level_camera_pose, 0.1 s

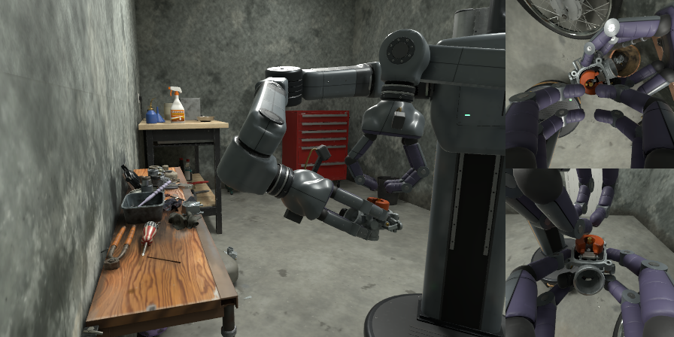R 218 217 615, 89 44 14, 20 -7 -98, 53, tips 22 -36 176, 22 36 175, -22 11 173, -22 -17 173. L 253 167 643, -12 99 -4, -95 -11 30, 14, tips 22 17 156, 22 -17 156, -22 -17 156, -22 17 156. Camera 337, 0 18 98, 100 0 0
R554554404589544514520493402053t500500500i500500500m500500500r500500500 L563542411488599496405489530014t500500500i500500500m500500500r500500500

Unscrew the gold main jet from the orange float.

R554554404589544514520493402038t499524493i502468489m502484493r501508498 L563544411488599497406490532014t500500499i500499500m500499500
